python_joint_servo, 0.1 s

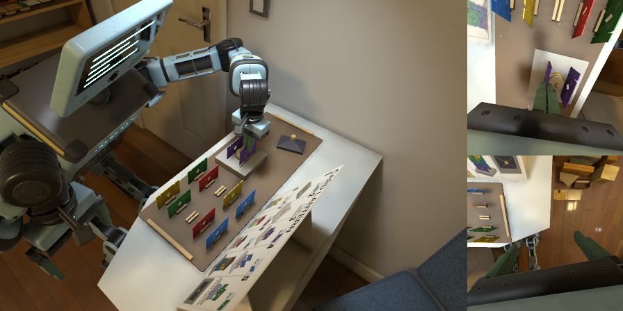R joints 164 62 -88 109 -61 115 -126, 422 -328 232, 0 0 -100, 0 -100 0, 110. L joints 142 39 -90 96 102 -97 -45, 548 190 95, 0 -1 -100, -97 24 0, 1. Torso joints 230. Base. Camera 782 -451 757, -28 64 -72, 90 43 3
right.servo_j([2.864, 1.086, -1.542, 1.904, -1.060, 2.014, -2.202])
right.gripper.move(0.110)
left.servo_j([2.479, 0.673, -1.571, 1.683, 1.788, -1.696, -0.792])
left.gripper.move(0.001)
torso.move(0.230)
base.move(0.000, 0.000, 0.000)

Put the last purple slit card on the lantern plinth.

left.servo_j([2.482, 0.680, -1.576, 1.681, 1.786, -1.698, -0.802])
left.gripper.move(0.000)
